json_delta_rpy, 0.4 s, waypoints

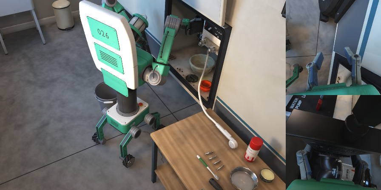R 601 -236 997, 45 -89 0, 0 0 -100, 96. L 457 202 689, 56 5 -83, 82 7 56, 59. Base. Camera -1074 -1137 2037, 54 48 -69, 66 -75 -1

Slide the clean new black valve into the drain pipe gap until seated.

{"right": {"position": {"x": 59.8, "y": -21.9, "z": 0.5}, "rotation": {"roll": -0.1, "pitch": -0.1, "yaw": 0.0}, "grip": 0.75}, "left": {"position": {"x": -0.3, "y": 0.1, "z": 0.2}}, "base": {"forward": 0.0, "left": 0.2, "turn_left": 0.0}}
